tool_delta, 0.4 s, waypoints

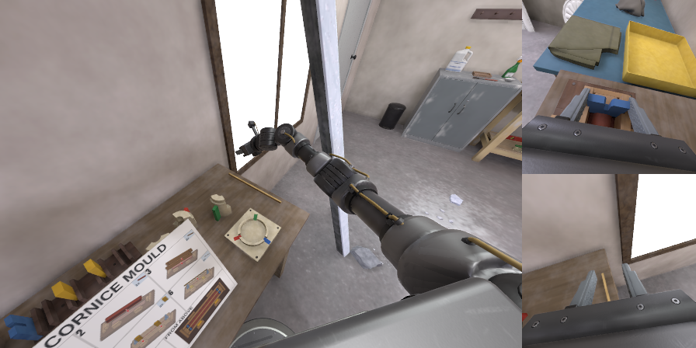R -90 499 683, -58 62 53, 67 0 74, 46. L -634 582 -472, -47 62 -63, -80 -1 59, 67. Base. Camera 683, 0 69 72, 100 0 0

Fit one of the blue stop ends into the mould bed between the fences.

R500500500 L495500503500500500490 B500500500
